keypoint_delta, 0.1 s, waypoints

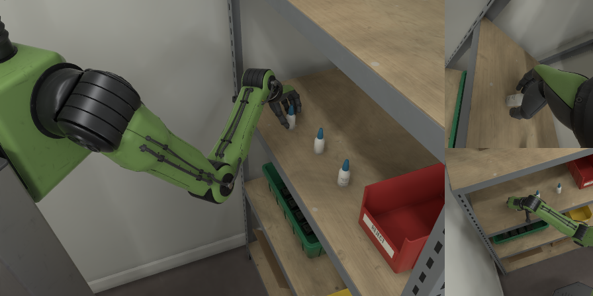R 136 721 904, 36 93 -12, 31 0 95, 45, tips 15 17 124, 21 77 125, 4 77 125, -13 78 122. Camera 1792, -6 67 74, 100 9 0

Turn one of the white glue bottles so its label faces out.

R537486496424516518460516490t500501500i500500500m500500500r500500500
